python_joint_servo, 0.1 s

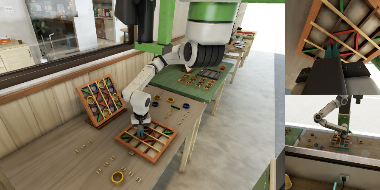R joints 45 74 -128 128 -130 76 -40, 549 69 37, 4 -4 -100, -70 -71 0, 6. Torso joints 525. Base. Camera 175 571 650, 51 -70 -51, -80 -60 2
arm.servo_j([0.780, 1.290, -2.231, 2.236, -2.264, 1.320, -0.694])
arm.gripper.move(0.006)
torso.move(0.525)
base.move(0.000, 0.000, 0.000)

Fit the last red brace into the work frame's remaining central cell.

arm.servo_j([0.805, 1.294, -2.241, 2.211, -2.235, 1.260, -0.743])
arm.gripper.move(0.000)
